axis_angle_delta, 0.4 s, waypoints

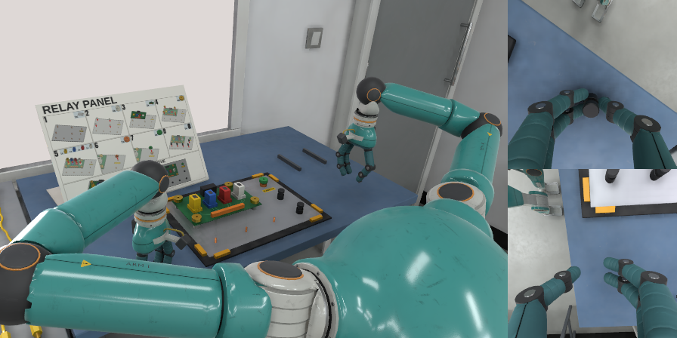R 417 -311 118, 0 0 -100, 100 0 0, 30, tips 0 -24 146, 12 23 147, -12 23 146. L 415 281 18, 0 -1 -100, -52 86 -1, 13, tips 0 16 146, 12 -14 147, -12 -14 147. Base. Camera -208 529 623, 70 -55 -46, -58 -81 8

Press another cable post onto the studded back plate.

right position: 0.0 0.0 0.0; gripper: 3.0; thumb: 0.0 0.0 0.0; index: 0.0 0.0 0.0; middle: 0.0 0.1 0.1
left position: 0.0 0.0 0.0; gripper: 0.0; thumb: 0.0 -1.9 -0.9; index: 0.0 1.4 -0.6; middle: 0.0 1.4 -0.6
base: 0.0 0.0 0.0
